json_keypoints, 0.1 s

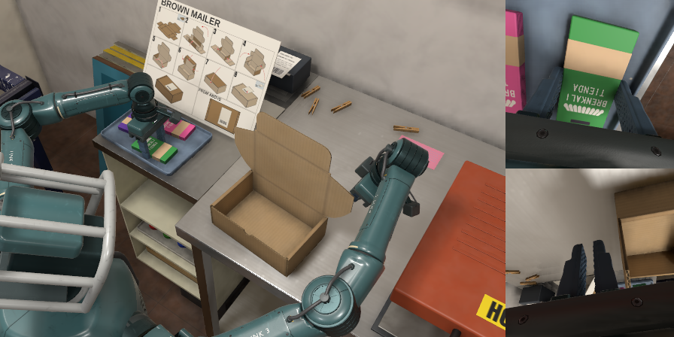R 594 -264 165, 11 41 -91, -99 4 -10, 10. L 488 308 17, 0 -1 -100, -99 -15 0, 57. Base. Camera -92 -545 1041, 51 43 -75, 64 -77 0
{"right": {"points": [581.2, -313.4, 273.8, 609.0, -264.8, 166.6, 579.0, -263.6, 163.6]}, "left": {"points": [487.9, 309.5, 137.0, 449.8, 302.5, 17.1, 525.8, 314.2, 16.9]}, "base": [0.0, 0.0, 0.000]}

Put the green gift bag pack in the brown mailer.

{"right": {"points": [581.1, -313.7, 273.6, 608.9, -265.2, 166.4, 578.9, -264.0, 163.4]}, "left": {"points": [487.9, 309.4, 159.0, 450.9, 302.7, 39.0, 524.7, 314.1, 38.9]}}
